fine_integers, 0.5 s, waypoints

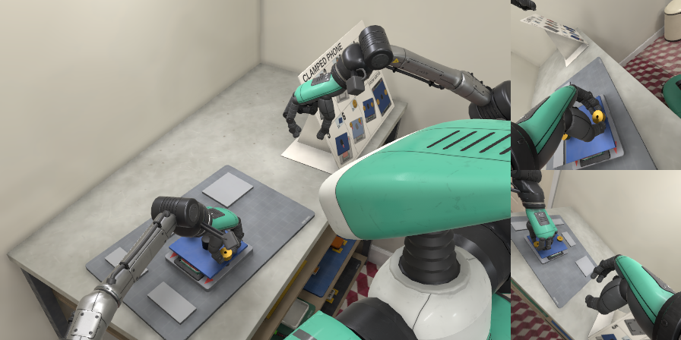R 467 -160 252, 1 0 -100, 84 54 1, 34, tips 15 22 124, 24 71 125, 6 72 125, -10 41 66, -21 39 60. L 457 81 61, 0 2 -100, -25 97 1, 21, tips 17 -29 124, 23 -65 125, 6 -65 125, -10 -40 61, -21 -40 55. Base. Camera -59 425 795, 59 -49 -64, -65 -76 -1
46701,-15989,25196,15065,27489,92,3409,1508,2230,12427,2379,7126,12527,598,7152,12493,-981,4061,6597,-2141,3884,5960,45666,8102,6111,-4013,31106,238,2055,1673,-2905,12402,2349,-6459,12490,621,-6461,12477,-967,-4038,6071,-2108,-3973,5465,0,0,0

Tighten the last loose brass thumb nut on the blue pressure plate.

46761,-16010,25132,15069,27503,85,3386,1524,2173,12431,2376,7130,12525,599,7156,12490,-983,4064,6597,-2119,3880,5966,45761,8106,5927,12284,28994,151,571,1571,-3993,12115,2289,-6071,12397,623,-6024,12359,-965,-4136,5726,-2117,-4071,5230,38,7,1
